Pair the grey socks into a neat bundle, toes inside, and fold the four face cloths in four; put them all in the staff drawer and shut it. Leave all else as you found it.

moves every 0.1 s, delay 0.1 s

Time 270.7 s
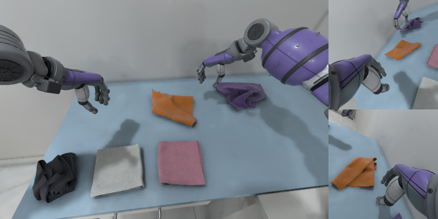C546 R547584369499600500417500556041t515519624i521574625m504575625r488574622e596548291 L454574323500600501460501408024t515472625i521434626m504433625r487433621e386532253 E494546

hold
L504500504500502501500
L509500508501504502500
L513501513503506503500
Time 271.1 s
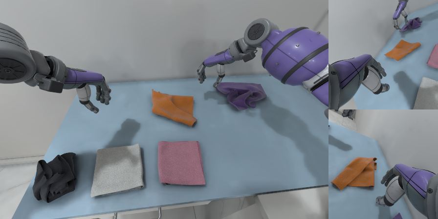C546 R547584369499600500417500556041t515519624i521574625m504575625r488574622e596548291 L456574325499600501457501410024t515472625i521434626m504433625r487433621e387532255 E494546

L517502517504508504500
L521502521504510504500e516498524
L522503523505512504500e516498523
L522504523506512505500
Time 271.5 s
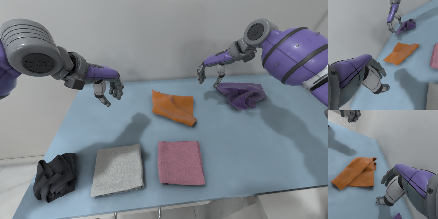C546 R547584369499600500417500556041t515519624i521574625m504575625r488574622e596548291 L464575334494599508444503417024t515472625i521434626m504433625r487433621e394532265 E494546

L521506523505512505500
R500499500 L520506524505513505500
L518507523506512505500
L518507523506512504500
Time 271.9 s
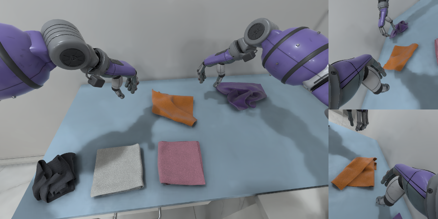C546 R547584369499600500417500556041t515519624i521574625m504575625r488574622e596548291 L472577345488598517429504429024t515472625i521434626m504433625r487433621e402533274 E494546

L517508523506512504500
L516509522505512505500
L515510522505512505500
L514510523506513505500
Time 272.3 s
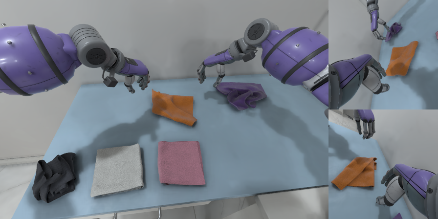C546 R547584369499600500417500556041t515519624i521574625m504575625r488574622e596548291 L479581355485595527417503444024t515472625i521434626m504433625r487433621e410535281 E494546

L513510522506513505500
L512511522506512505500e519504511
L511512522505512504500e520505511
L510513522505511503500e519507510
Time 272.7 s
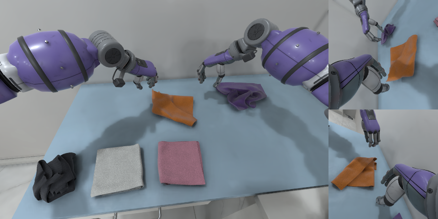C546 R547584369499600500417500556041t515519624i521574625m504575625r488574622e596548291 L484586365484592537408500460024t515472625i521434626m504433625r487433621e418538286 E494546

L509515522506511502500
L508518522506511502500
L506521522505510501500
L503523520504507501500
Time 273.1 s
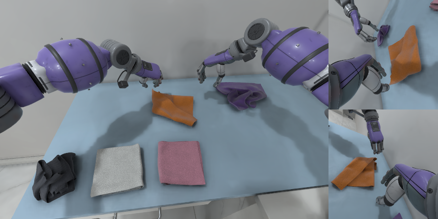C546 R547584369499600500417500556041t515519624i521574625m504575625r488574622e596548291 L488593375488588546403500476024t515472625i521434626m504433625r487433621e427543290 E494546

L500523518503505501500
L499522515
L498520511
L498517508501500500500
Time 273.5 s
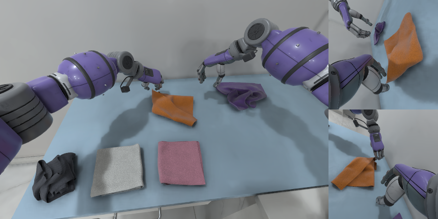C546 R547584369499600500417500556041t515519624i521574625m504575625r488574622e596548291 L487603382490587548402500480024t515472625i521434626m504433625r487433621e436550291 E494546

L498512505
L499506502
hold
hold
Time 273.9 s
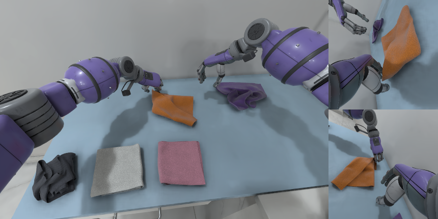C546 R547584369499600500417500556041t515519624i521574625m504575625r488574622e596548291 L487606383490587549402500480024t515472625i521434626m504433625r487433621e438552291 E494546

L501499499t500497500i500504500m500503500r500502500
L501498497t500494500i500506500m500505500r500505500
Li500506500m500505500
Lt500495500i500506500m500505500r500505500
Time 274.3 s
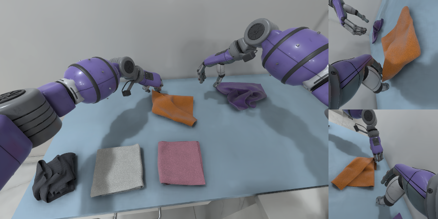C546 R547584369499600500417500556041t515519624i521574625m504575625r488574622e596548291 L487606382490587549402500480014t515468625i521439626m504438625r487437621e437552291 E494546

Lt500495500i500506500m500505500r500505500
Lt499495500i500506500m500505500r500505500
Lt499495500i500507500m500505500r500505500
Lt500495500i500507499m500505500r500505500
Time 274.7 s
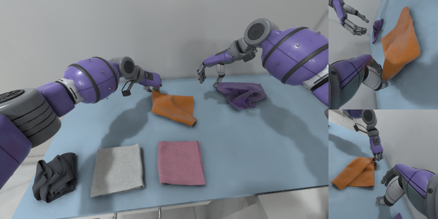C546 R547584369499600500417500556041t515519624i521574625m504575625r488574622e596548291 L487606382490587549402500480003t515463625i521445626m504444625r487443622e437552291 E494546

Lt500494500i500508498m500505500r500505500
Lt500491499m500506500r500505500
Lt500496499i500504499m500507499r500505500
Lt500494498i499505499m500503499r500505500
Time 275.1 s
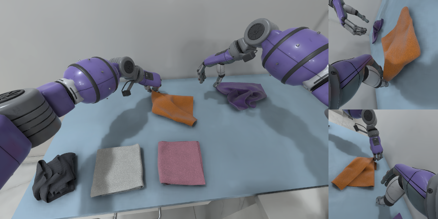C546 R547584369499600500417500556041t515519624i521574625m504575625r488574622e596548291 L487606382490587549402500480001t515463626i522446627m503448627r487449622e437552291 E494546

Lt501481494i498513496m501505497
Lt503469487i498519492m501508495
Lt504461481i497524489m501511494
L499497499499499499500
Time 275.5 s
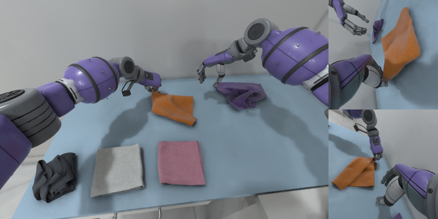C546 R547584369499600500417500556041t515519624i521574625m504575625r488574622e596548291 L487606382490587549402500480000t513461626i518446626m503450626r487453622e437552291 E494546

L498492498498497499500
L496487496496495499500
L495484494495493499500e490484500
L493481492494491498500
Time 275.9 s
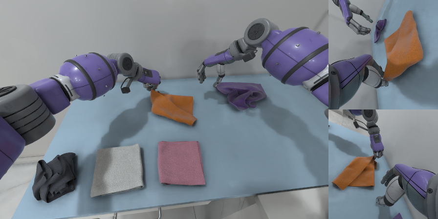C546 R547584369499600500417500556041t515519624i521574625m504575625r488574622e596548291 L485601381488589544404500473000t516462626i522447627m503452625r487453622e433548291 E494546

L491478490494489496500
L489478489494487495500
L488477488494486495500
L488479487494486495500
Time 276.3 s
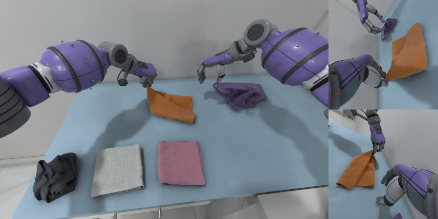C546 R547585369499600500417500556041t515519624i521574625m504575625r488574622e596548291 L481592376487593533410503456000t515462626i522447626m503452625r487453622e425541289 E494546

L487480487494485495500
L485484486494485495500
L484488485495485495500e479488489
L484493485496486494500e478491487
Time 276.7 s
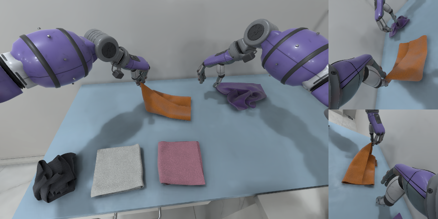C546 R547585369499600500417500556041t515519624i521574625m504575625r488574622e596548291 L475585369488596523423505436000t515461626i522447626m503451625r487453622e416536285 E494546

L483495485497486492500
L482497484498485492500
L481498484498485493500
L482499485498487493500
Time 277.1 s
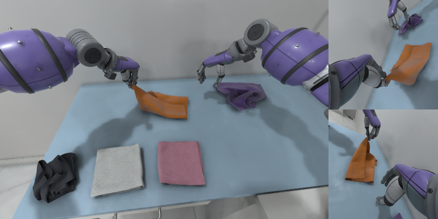C546 R547584369499600500417500556041t515519624i521574625m504575625r488574622e596548291 L467583362494598518440511421000t514461626i522447626m503451625r487453622e406535278 E494546

L484499487499489494500
L487500490499492496500
L490500493499494497500
hold
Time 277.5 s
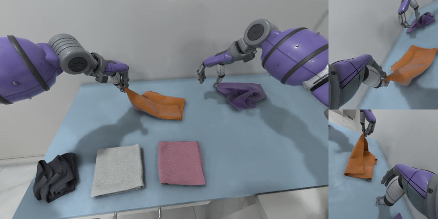C546 R547584369499600500417500556041t515519624i521574625m504575625r488574622e596548291 L462583357499599517451514414000t514461626i522447626m503451625r487453622e400536273 E494546

L499500499
hold
hold
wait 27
R500500496 L500495500500499499500
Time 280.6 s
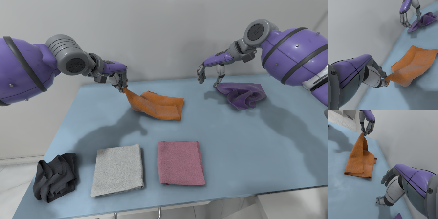C546 R547584369499600500417500556041t515519624i521574625m504575625r488574622e596548291 L462583357499599516452514413000t514461626i522447626m503451625r487453622e400536273 E494546

R500499493501500501500 L501490499501498498500
R500498489 L503484499502497497500
R500497485501501501500 L505480498503496496500
R500497482502501502500 L506475498504495495500e497491497
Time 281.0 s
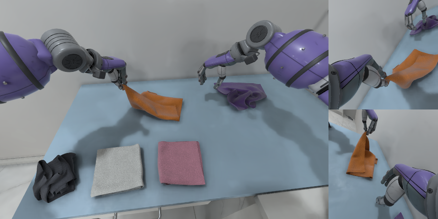C546 R547584365498600501417498556041t515519624i521574625m504575625r488574622e601549288 L463577357502598519456518412000t514461626i522447626m503451625r487453622e399535272 E494546

R500497481502501503500 L506473498504495495500
R499496481502501503500 L506471499504494495500
R499497481501501502500 L507471499504494495500
R499497484501501503500 L508471499505495495500
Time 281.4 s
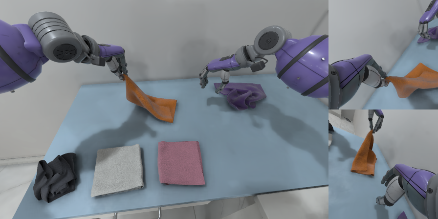C546 R547582357495600504418493557041t515519624i521574625m504575625r488574622e608550281 L466565356508596526466527410000t514461626i522447626m503451625r487453622e399532271 E494546

R499498485502501503500 L509471499505495496500
R498497486502501503500 L511472499505495497500
R498498486502501503500 L511472499505496498500e504488504
R498498486502501504500e512496486 L511472499505496499500
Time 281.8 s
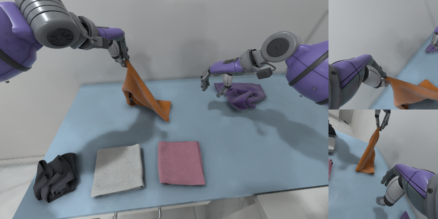C546 R546581350491599508420488558041t515519624i521574625m504575625r488574622e613549275 L470552356510594534473535410000t514461626i522447626m503451625r487453622e400528272 E494546

R498498487502501504500 L511473499504496499500
R498497488503502504500 L513471499505496499500
R497499488502501503500 L513475499505495499500
R497498489502501503500 L514473500505495499500
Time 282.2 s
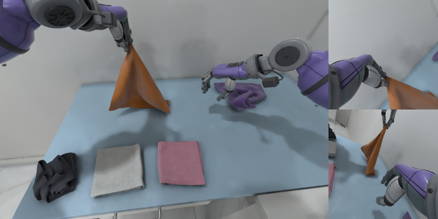C546 R545580345486598512422481559041t515519624i521574625m504575625r488574622e617548269 L476540356509591541480542412000t514461626i522447626m503451625r487453622e403523275 E494546

R497498490503501504500 L513474500505496499500
R498499492503501503500 L512476500505497499500
R497499493502501503500 L512480499504497499500
R498499495 L509485500503497499500
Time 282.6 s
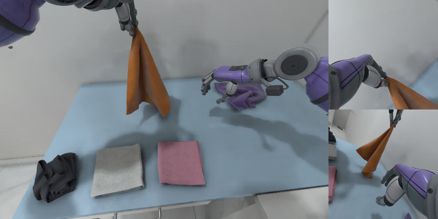C546 R543579341481597516424475560041t515519624i521574625m504575625r488574622e620547265 L481530356508588548485548414000t514461626i522447626m503451625r487453622e408519279 E494546

R499500497 L506489500
R499500499500500501500 L503494500501499500500
hold
hold
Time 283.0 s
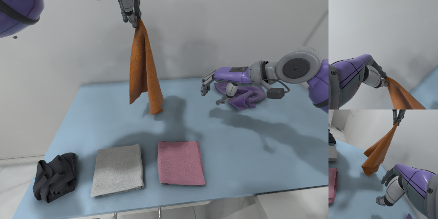C546 R543579341480597516424474560041t515519624i521574625m504575625r488574622e620547264 L483526356507587549487550414000t514461626i522447626m503451625r487453622e410518280 E494546

hold
hold
hold
hold
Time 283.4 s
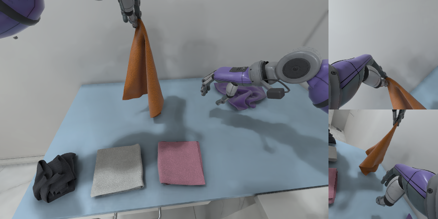C546 R543579341480597516424474560041t515519624i521574625m504575625r488574622e620547264 L483527356507587549487550414000t514461626i522447626m503451625r487453622e410518280 E494546

hold
hold
hold
hold
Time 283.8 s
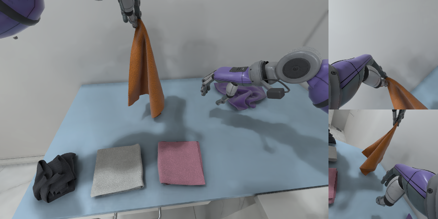C546 R543579341480597516424474560041t515519624i521574625m504575625r488574622e620547264 L483527356507587549487550414000t514461626i522447626m503451625r487453622e410518280 E494546

hold
hold
hold
hold
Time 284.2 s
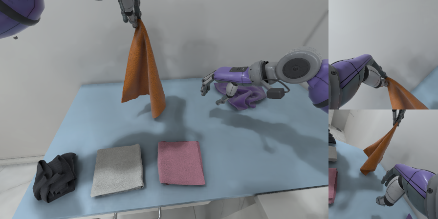C546 R543579341480597516424474560041t515519624i521574625m504575625r488574622e620547264 L483527356507587549487550414000t514461626i522447626m503451625r487453622e410518280 E494546

hold
hold
hold
hold
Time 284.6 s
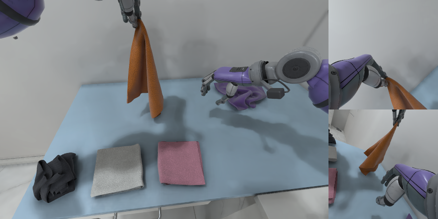C546 R543579341480597516424474560041t515519624i521574625m504575625r488574622e620547264 L483527356507587549487550414000t514461626i522447626m503451625r487453622e410518280 E494546

hold
hold
hold
hold
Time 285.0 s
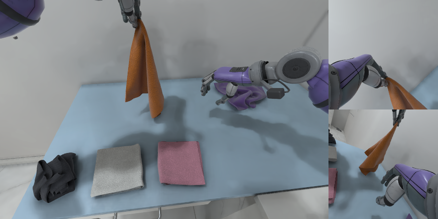C546 R543579341480597516424474560041t515519624i521574625m504575625r488574622e620547264 L483527356507587549487550414000t514461626i522447626m503451625r487453622e410518280 E494546

hold
hold
hold
hold
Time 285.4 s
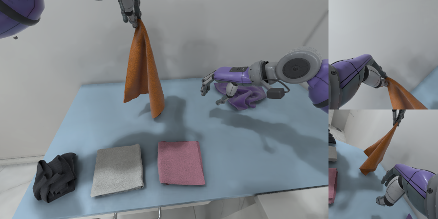C546 R543579341480597516424474560041t515519624i521574625m504575625r488574622e620547264 L483527356507587549487550414000t514461626i522447626m503451625r487453622e410518280 E494546

hold
hold
hold
hold
